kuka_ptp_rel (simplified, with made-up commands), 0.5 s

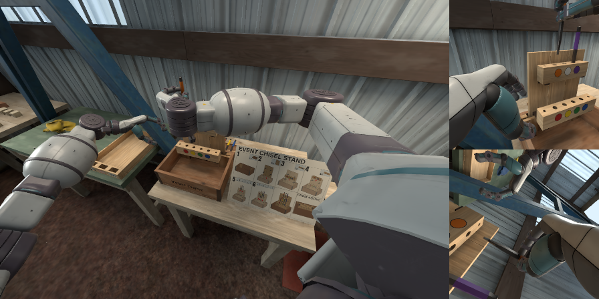R joints 86 50 -80 126 -6 -84 -2, 727 -212 473, 70 -72 -6, 72 70 0, 8, tips 22 43 154, 30 72 154, 6 72 155. L joints 73 19 -56 59 114 -60 -34, 810 -76 258, -30 -56 -77, -53 77 -36, 69, tips 21 -13 153, 30 -102 154, 6 -103 154. Torso joints 550. Base. Head -32 44. Camera 123 -42 734, 61 -38 -69, -53 -85 0

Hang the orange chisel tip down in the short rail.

R: PTP_REL {A1 -1.42, A2 0.55, A3 -1.55, A4 -1.89, A5 -3.88, A6 2.47, A7 0.39}
R: GRIP(0.0)
L: PTP_REL {A1 -0.18, A2 -0.01, A3 0.06, A4 -0.23, A5 0.14, A6 -0.10, A7 -0.25}
L: GRIP(69.2)
